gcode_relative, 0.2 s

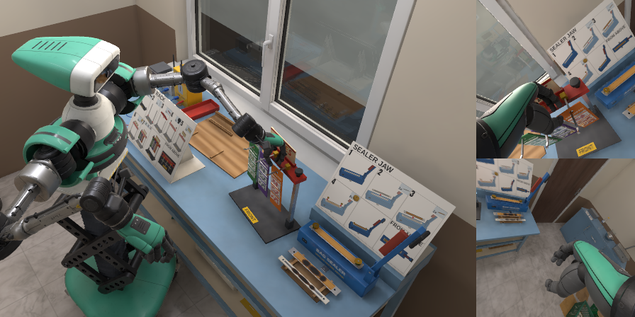R 436 -452 460, 0 0 -100, 100 1 0, 38, tips 15 21 124, 23 73 126, 6 73 125, -10 40 66, -21 39 59. L 653 107 330, 11 1 -99, -72 -69 -8, 14, tips 15 -32 124, 24 -62 125, 6 -61 125, -10 -42 59, -22 -42 54. Base. Camera 740 -1002 1317, -14 73 -66, 97 23 4

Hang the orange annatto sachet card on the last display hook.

T2 G91 G1 X-10.5 Y14.2 Z17.6 A0.5 B0.1 C-2.3 S15.7
T2 M100 (ring) 0.1 0.9 4.2
T2 M100 (little) 0.8 1.4 1.4
